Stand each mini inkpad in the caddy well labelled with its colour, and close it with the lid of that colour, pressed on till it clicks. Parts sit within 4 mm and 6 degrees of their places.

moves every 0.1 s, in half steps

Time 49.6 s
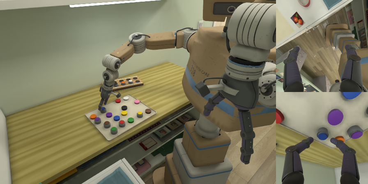C531 R441654460467594510473501404048t500468646i500532647e499564488 L549572322500600500483500598126t500575646i500426647e608498310

R502532500
R504518502i500495500
R504506502t500504500i500495500
Rt500504500i500495500
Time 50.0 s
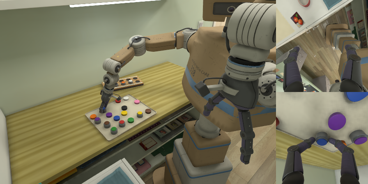C531 R442658460467594509473500404036t500473646i500526647e499568487 L549572322500600500483500598126t500575646i500426647e608498310

Rt500504500i500495500
R502496500i500495499
R502486500t500509497i500486495
R502474502t500515495i500476491
R503458510t500517494i500474490
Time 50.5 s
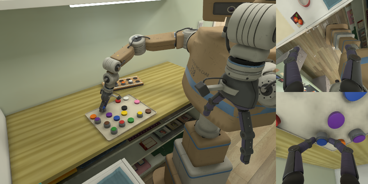C531 R442656460467594509473500404033t500475646i500524646e499566488 L549572322500600500483500598126t500575646i500426647e608498310

R502446522t500518494i500474490e500462522
R505444548
R507450572
R509464590
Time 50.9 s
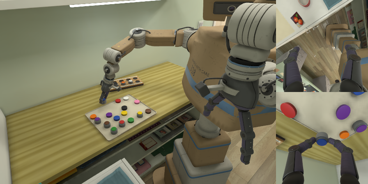C531 R442644469467594509473500404032t500475646i500524646e500558498 L549573322500600500483500598126t500575646i500426647e608497309

R508474602
R508486604
R510492602
R510494604
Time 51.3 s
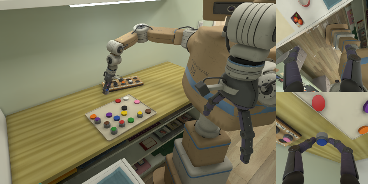C531 R444641491467594509474500404032t500475646i500524646e506556516 L549572322500600500483500598126t500575646i500426647e608497309

R508496604e534492559
R508498604
R510498602
R510498604
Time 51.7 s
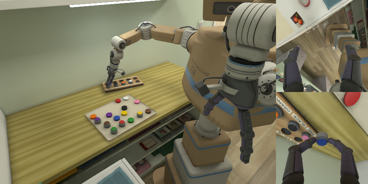C531 R445641513467594509474500404032t500475646i500524646e514556528 L549572322500600500483500598126t500575646i500426647e608498310

R510498604
R508502604
R508506602
R509514590
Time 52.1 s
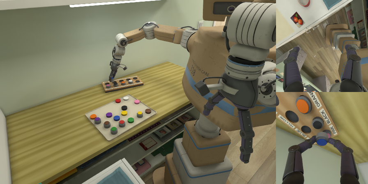C531 R447642536467594509474500404032t500475646i500524646e520557536 L549572322500600500483500598126t500575646i500426647e608498310

R508520578
R508526560
R506528538
R504526518
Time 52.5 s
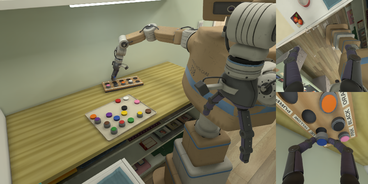C531 R448649549467594509474500404032t500475646i500524646e521561537 L549572322500600500483500598126t500575646i500426647e608497310

R503520506
R502512500
R502504498
hold
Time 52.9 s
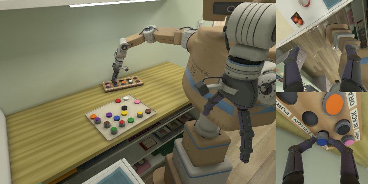C531 R448652551467594509473500404032t500475646i500524646e521563536 L549572322500600500483500598126t500575646i500426647e608497310

hold
hold
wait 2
R503494494
hold
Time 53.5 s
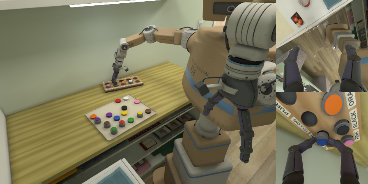C531 R448652550467594509473500404032t500475646i500524646e521563537 L549572322500600500483500598126t500575646i500426647e608497310

hold
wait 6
R502500498
R502504496t500514496i500481494
R504506496t500505499i500493499
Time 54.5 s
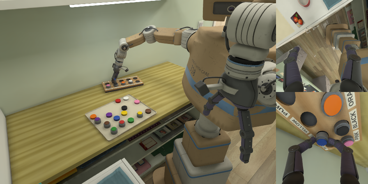C531 R448653550467594509473500404032t500475646i500524646e521564536 L549572322500600500483500598126t500575646i500426647e608497310

R504508498t500499500i500501500
R502506498t500497500i500503500
Rt500495500i500504500
hold
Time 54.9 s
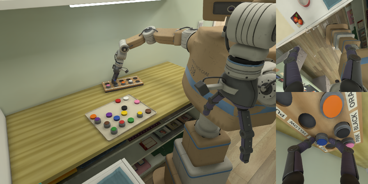C531 R448655549467594509474500404038t500472646i500527647e520565536 L549572322500600500483500598126t500575646i500426647e608497310

R504496500i500503500
hold
hold
R502486498t500498500i500503500
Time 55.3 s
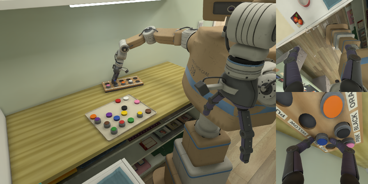C531 R448655550467594509473500404043t500470646i500529647e520565536 L549572322500600500483500598126t500575646i500426647e608497310

R504472498
R509456489498502500500t500498500e509470509
R514448475
R527450451500502498500
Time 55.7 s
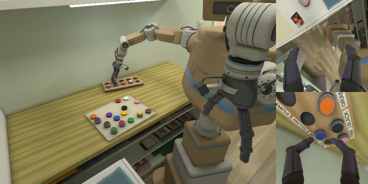C531 R449649548467594509473499404047t500468646i500532647e523559539 L549572322500600500483500598126t500575646i500426647e608497310

R537460428500502496500
R544470413500504496500
R547482407499504494500
R549490403497504494500
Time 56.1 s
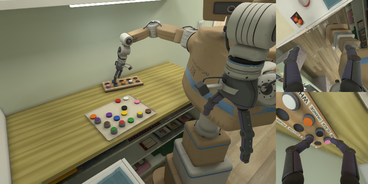C531 R456642532469595510470500404047t500468646i500532647e526556541 L549572322500600500483500598126t500575646i500426647e608497310

R549494405497504494500
R549496405497504494500e476492478
R549498403497504494500e469488471
R549498403497504494500
